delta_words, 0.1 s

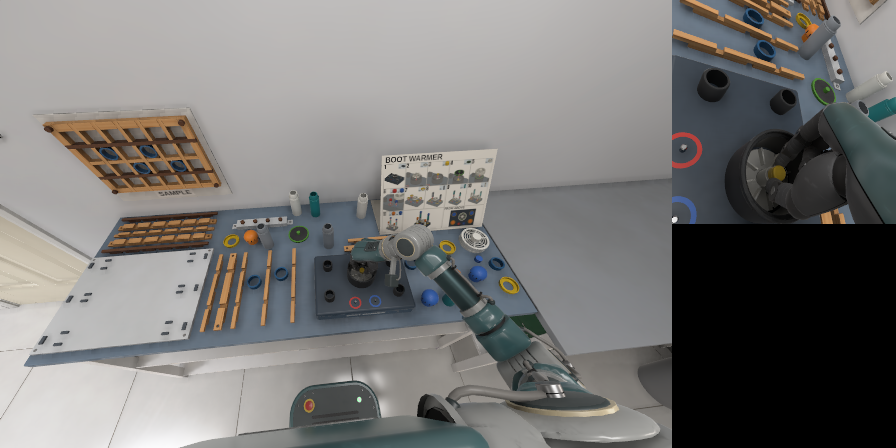R 78 630 320, 0 100 0, -91 0 41, 5, tips 15 32 124, 16 59 125, 7 44 68, -10 41 60, -21 40 54. Base. Camera 726, 0 78 62, 100 0 0

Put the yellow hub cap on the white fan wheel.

R right 0 close 5t500503499i500496499m500500500r500500500l501499501 B500500500
